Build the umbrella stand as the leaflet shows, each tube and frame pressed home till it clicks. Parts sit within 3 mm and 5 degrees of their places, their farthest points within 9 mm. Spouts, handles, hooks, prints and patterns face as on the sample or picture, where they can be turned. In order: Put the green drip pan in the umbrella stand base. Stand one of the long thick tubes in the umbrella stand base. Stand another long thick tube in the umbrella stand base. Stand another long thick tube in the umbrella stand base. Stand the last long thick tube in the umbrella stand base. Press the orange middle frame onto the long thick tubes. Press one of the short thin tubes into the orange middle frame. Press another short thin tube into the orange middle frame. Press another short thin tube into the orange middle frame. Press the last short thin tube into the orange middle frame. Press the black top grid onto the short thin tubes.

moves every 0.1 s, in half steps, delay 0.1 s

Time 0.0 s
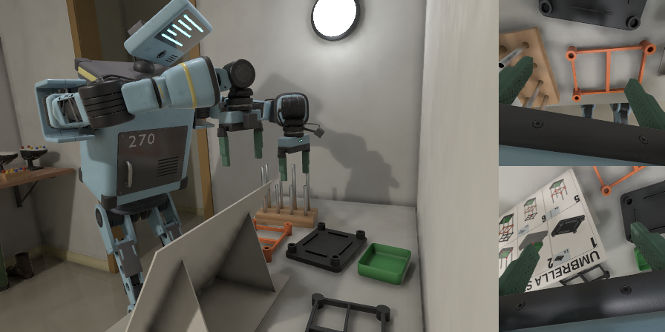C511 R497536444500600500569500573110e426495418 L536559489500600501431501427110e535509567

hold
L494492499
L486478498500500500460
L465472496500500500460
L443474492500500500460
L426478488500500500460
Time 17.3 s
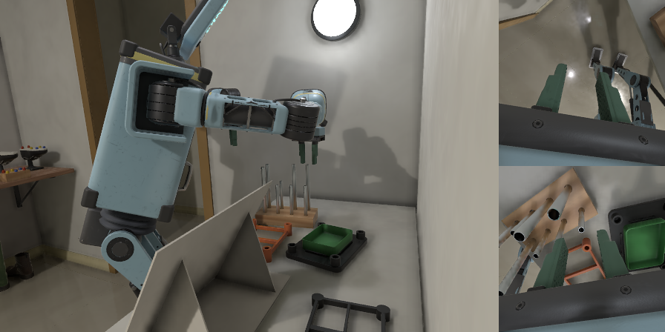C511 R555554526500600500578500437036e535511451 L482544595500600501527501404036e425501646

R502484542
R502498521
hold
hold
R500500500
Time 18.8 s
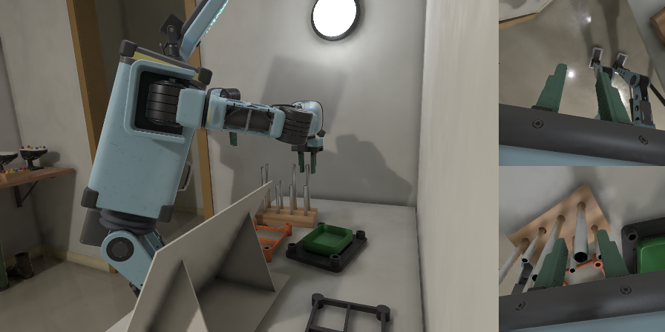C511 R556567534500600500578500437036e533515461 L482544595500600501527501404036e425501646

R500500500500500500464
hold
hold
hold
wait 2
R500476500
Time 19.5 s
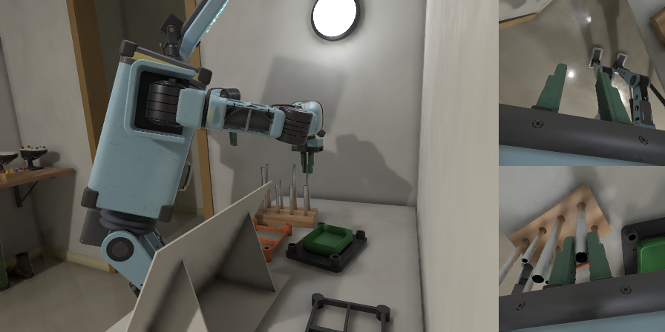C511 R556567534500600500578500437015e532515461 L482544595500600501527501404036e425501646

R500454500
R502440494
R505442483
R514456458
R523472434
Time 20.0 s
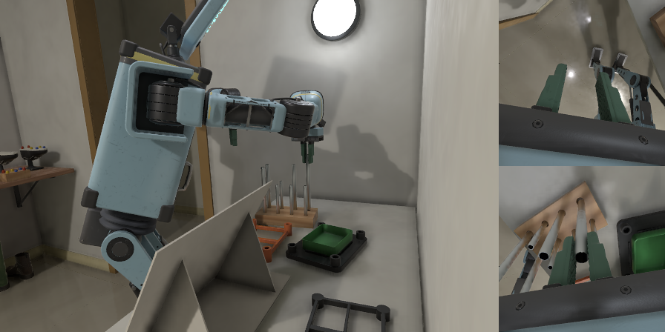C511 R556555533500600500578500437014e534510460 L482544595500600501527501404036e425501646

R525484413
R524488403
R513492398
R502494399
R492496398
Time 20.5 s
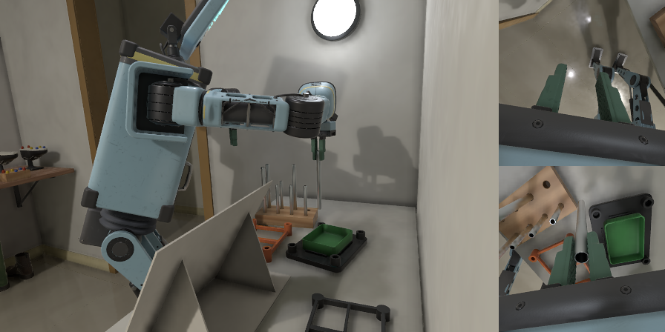C511 R562550510501600500578500437014e536508438 L483544595500600501527501404036e425501646

R485496398
R481498399
R481498399
R485498398
R485496398
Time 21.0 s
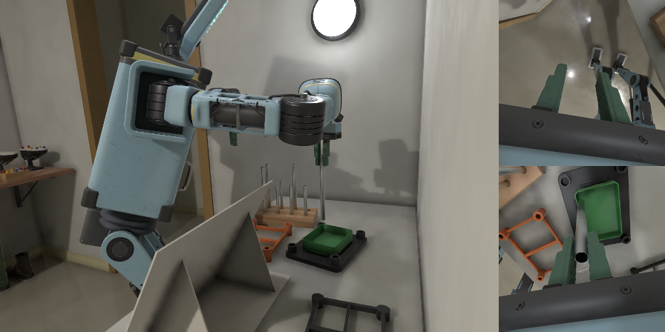C511 R558550481501600500578500437014e530509411 L482544595500600501527501404036e425501646

R485498398
R487498401
R488502403
R490508412
R493514436
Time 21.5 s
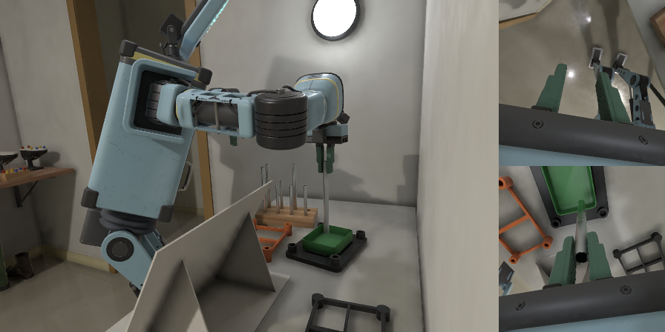C511 R554549454500600500578500437014e516507388 L482544595500600501527501404036e425501646

R495516461500500500500
R497510480
R499504496
hold
hold
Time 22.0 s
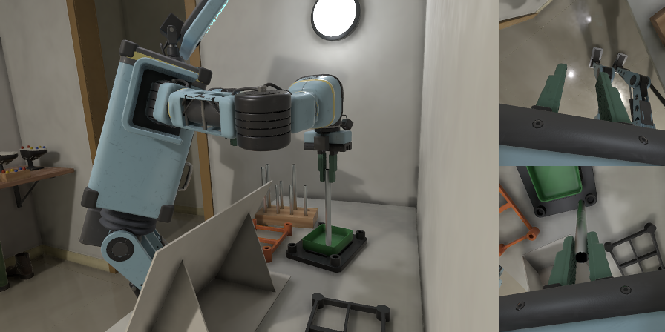C511 R553552444500600500578500437014e509506380 L482544595500600501527501404036e425501646

R512508489
R519520478
R519528478499500502500
R513532485
R506528493
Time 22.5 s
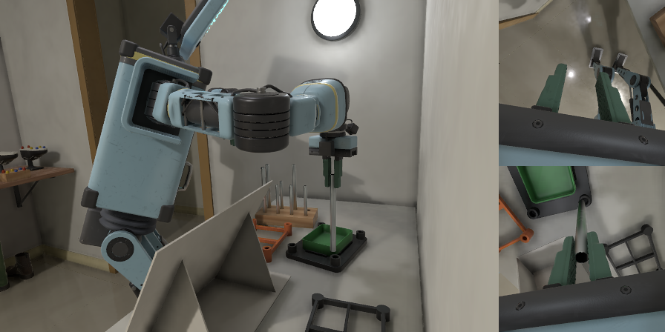C511 R556556440500600500578500437014e509507380 L482544595500600501527501404036e425501646

R502522499
R500518500
R500518500
R500516500
R500516500
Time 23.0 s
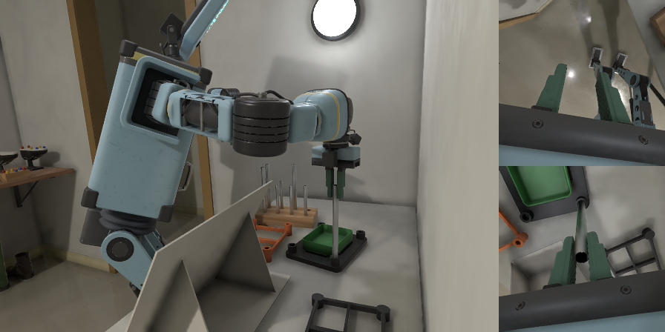C511 R556563439500600500578500437014e508509380 L482544595500600501527501404036e425501646

hold
hold
hold
R500516500
R500524500
R498534499
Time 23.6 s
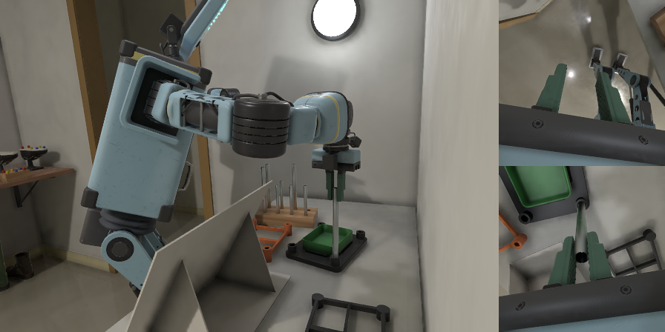C511 R557564439500600500578500437014e508510380 L482544595500600501527501404036e425501646

R498540499 L502500499
R499540498
R499536498
R501520498
R501510498
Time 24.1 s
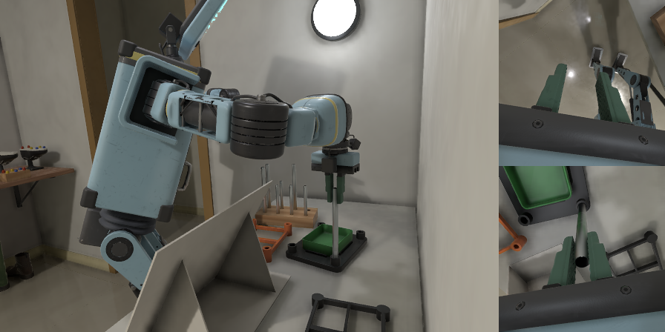C511 R556566440501600500578500437015e508510380 L482544595500600501527501404036e425501646

R501508498
hold
hold
hold
R501502498
R501498498
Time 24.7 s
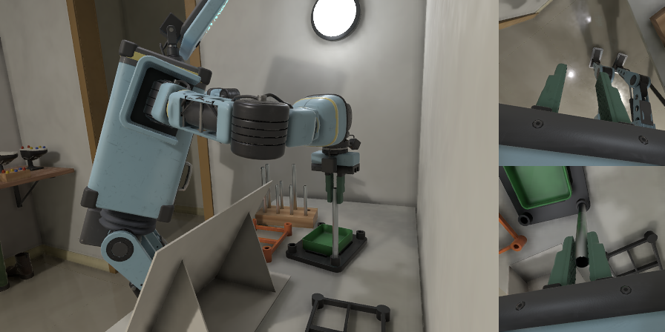C511 R556566440501600500578500437014e508510380 L482544595500600501527501404036e425501646

R501496498
hold
hold
R500496500499502502521
hold
R498500499499500502500
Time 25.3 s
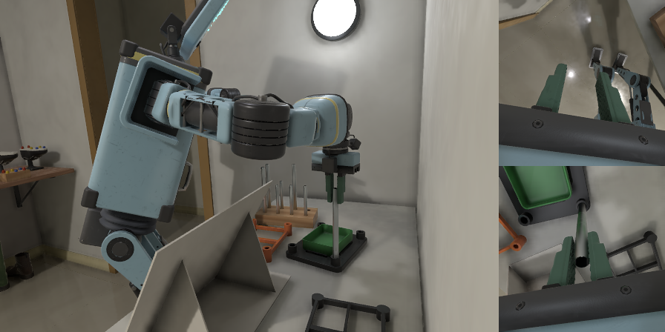C511 R557565439501600500578500437023e508510379 L482544595500600501527501404036e425501646

hold
R500488500
R500464500e502482499
R498448506
R498444514
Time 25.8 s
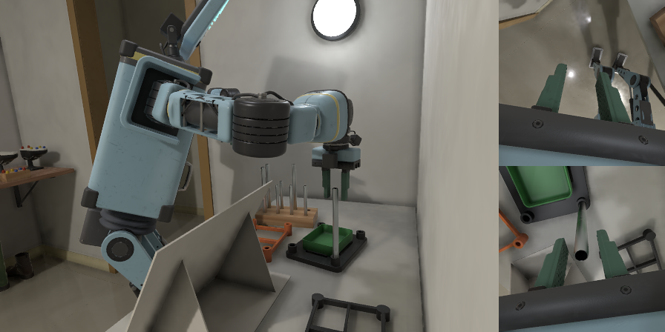C511 R556561439500600500578500437035e508508379 L482544595500600501527501404036e425501646

R495454538500500500500
R491468568
R488484592
R487490604
R486494608
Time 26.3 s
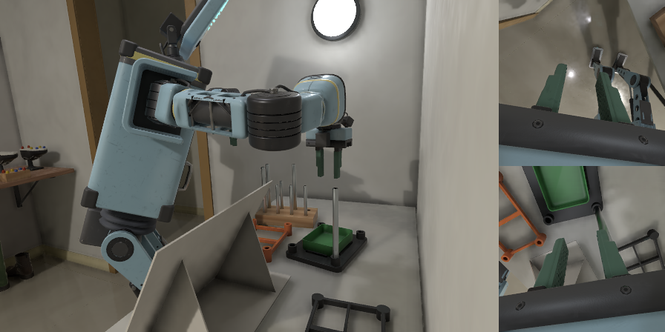C511 R555551453500600500578500437035e516508387 L482544595500600501527501404036e425501646

R486494608
R486494608e547502584
R486496608
R486496608e539488590
R486496608e534478593
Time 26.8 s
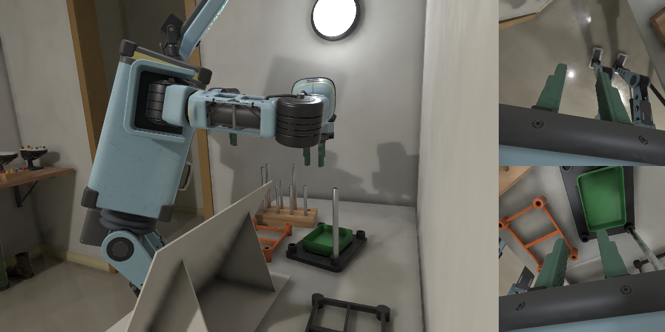C511 R551549483500600500578500437035e530510411 L482544595500600501527501404036e425501646

R486492608e526482597
R486492608
R484496608
R486496608
R486498606
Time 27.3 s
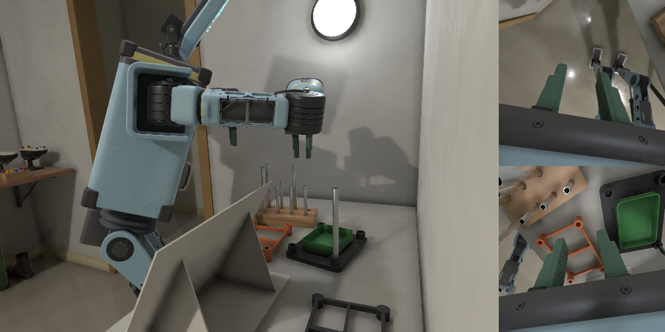C511 R547547513500600500578500437035e536506438 L482544595500600501527501404036e425501646

R487500602
R488506584
R492516558
R495518532
R499508512
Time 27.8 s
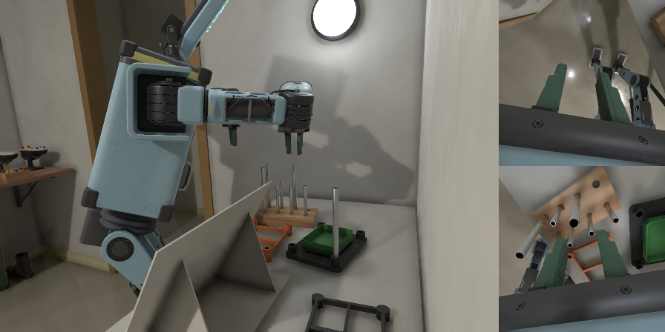C511 R543549538500600500578500437035e534505462 L482544595500600501527501404036e425501646

hold
hold
hold
R500522500
R498544499
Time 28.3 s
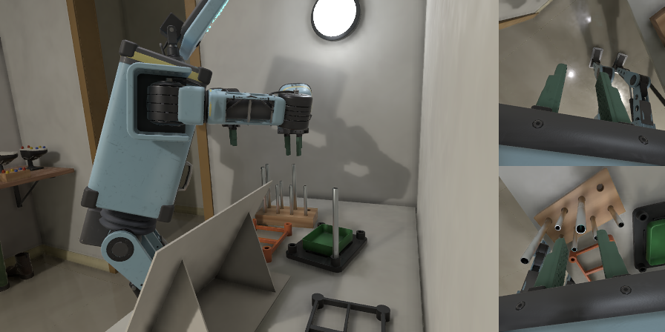C511 R543550539500600501578500437035e534505463 L482544595500600501527501404036e425501646

R498558499
R500560500500498500500
R500552500
R500540500
R500522500
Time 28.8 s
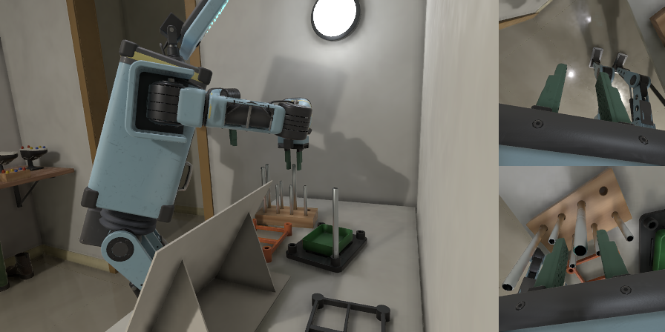C511 R543565539500600500578500438035e533513463 L482544595500600501527501404036e425501646

hold
hold
R500500500500500500464
hold
hold
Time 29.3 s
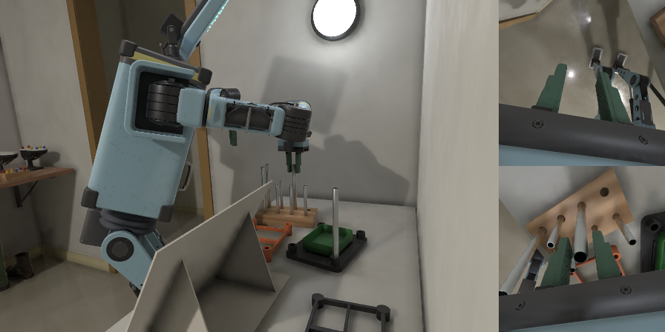C511 R543567539500600500578500438018e532514463 L482544595500600501527501404036e425501646

hold
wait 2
R500476500
R500452500
R505440495
R514442487
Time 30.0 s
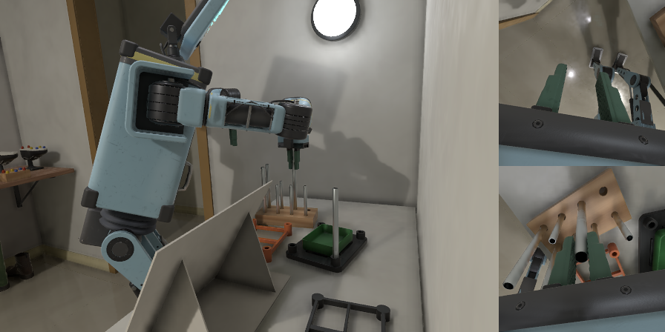C511 R543561539500600500578500438014e533511463 L482544595500600501527501404036e425501646

R536454469
R557470452
R570484439
R572488429
R570488422
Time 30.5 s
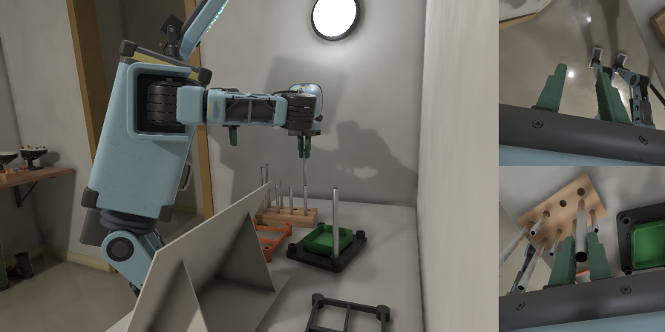C511 R554551529500600500578501438014e535505455 L482544595500600501527501404036e425501646

R565488419
R558490413
R553492409
R549494408
R545498407
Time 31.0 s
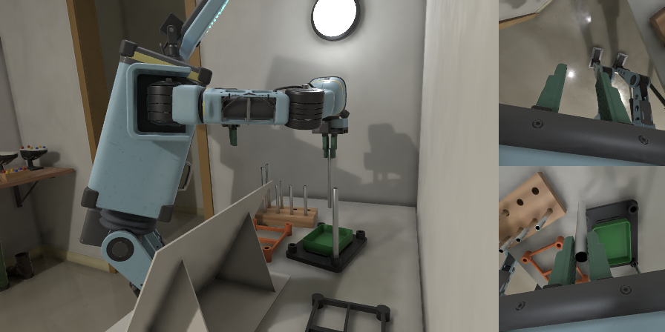C511 R572548506500600501578501438014e537503438 L482544595500600501527501404036e425501646

R542504410
R538510419
R528518439
R517520463
R507514483
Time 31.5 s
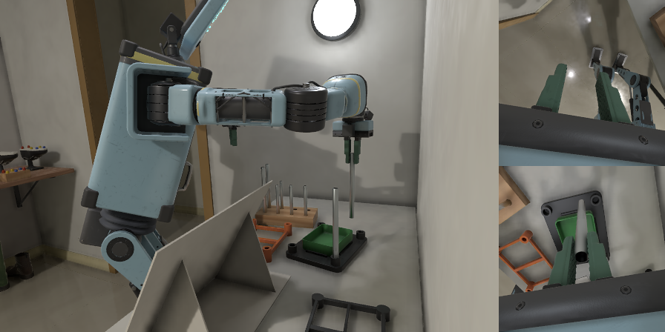C511 R582550483500600501578501438014e535504423 L482544595500600501527501404036e425501646

hold
hold
hold
R512514487
R524528476
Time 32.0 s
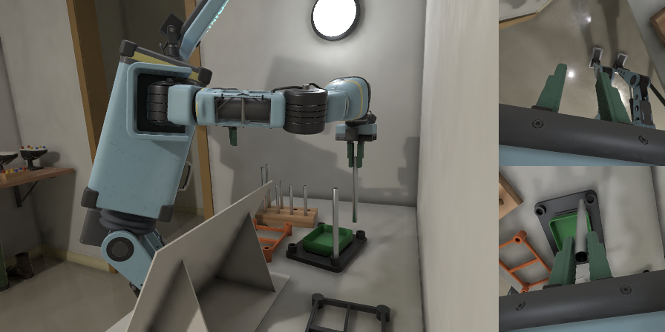C511 R583552481500600500578500438014e534505422 L482544595500600501527501404036e425501646

R520536481
R509534492
R501530498
R500524500
R500520500
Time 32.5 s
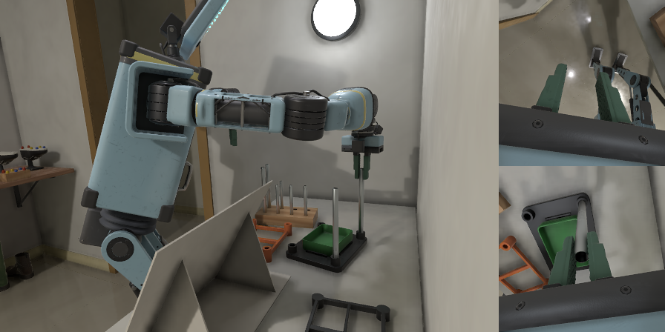C511 R587561477500600500578500438015e534508422 L482544595500600501527501404036e425501646

R500518500
R500512500
hold
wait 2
R500512500
R500520500
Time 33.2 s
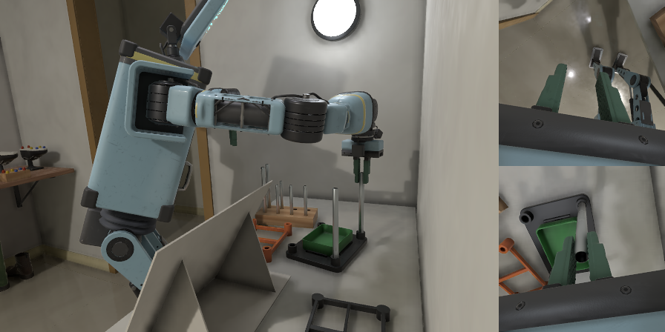C511 R587564477500600500578500438014e534510422 L482544595500600501527501404036e425501646

R500526500
R500530500
R501532498
hold
R499526498
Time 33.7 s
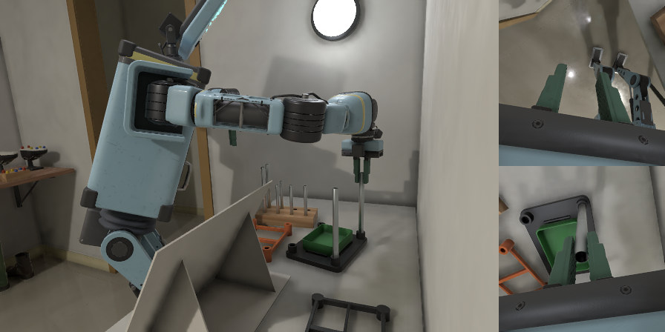C511 R587564478500600500578500438015e534510422 L482544595500600501527501404036e425501646

R499520498
R501518498
hold
hold
R502508501
R502498501
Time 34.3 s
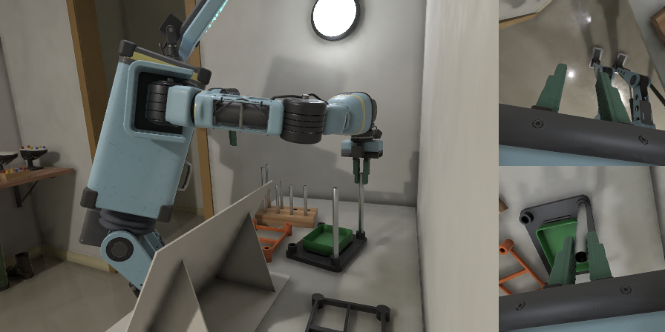C511 R587564477501600501578500438014e533510421 L482544595500600501527501404036e425501646

R502496501
hold
hold
R502496501498500501521
hold
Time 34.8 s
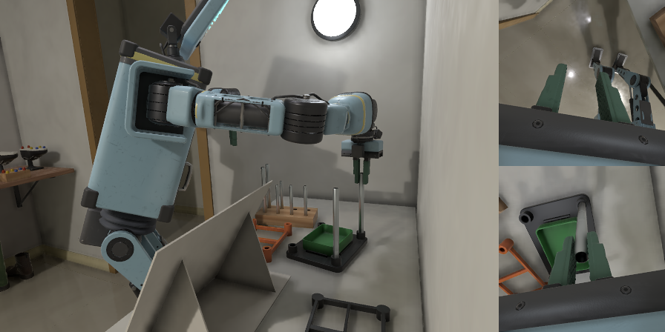C511 R587564477500600500578500438015e533510422 L482544595500600501527501404036e425501646

hold
hold
R498498499
R498478499
R498454501502500499500
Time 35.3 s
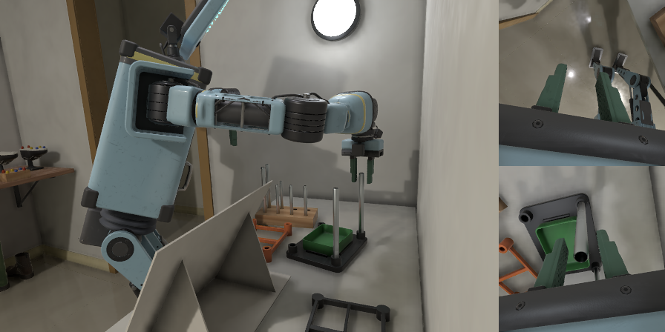C511 R587563477500600499578500438035e534509422 L482544595500600501527501404036e425501646

R493444509
R485448516
R464462538
R444478557
R432490570
